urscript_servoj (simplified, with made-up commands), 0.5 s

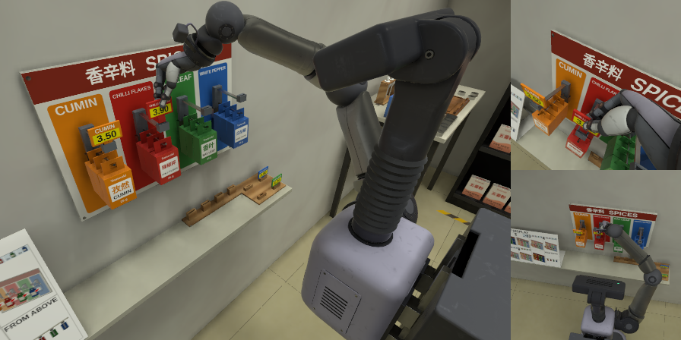R joints 137 22 84 75 -66 -70 67, 502 76 1271, -4 49 -87, 100 3 -4, 0, tips 12 32 106, 18 44 106, 4 46 105, -11 45 102. Torso joints 729. Base. Camera -29 380 1522, 53 -61 -58, -73 -68 4
servoj([2.3969, 0.3851, 1.4577, 1.3143, -1.1507, -1.2275, 1.1742])
rq_move(254)
set_thumb([0.012, 0.032, 0.106])
set_index([0.018, 0.044, 0.106])
set_middle([0.004, 0.046, 0.105])
set_ring([-0.011, 0.045, 0.102])
set_torso([0.729])
set_base([0.000, 0.000, 0.0000])

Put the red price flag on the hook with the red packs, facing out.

servoj([2.3839, 0.3975, 1.4393, 1.3524, -1.1495, -1.2083, 1.1950])
set_thumb([0.013, 0.041, 0.103])
set_index([0.018, 0.042, 0.105])
set_middle([0.004, 0.045, 0.105])
set_ring([-0.011, 0.043, 0.102])
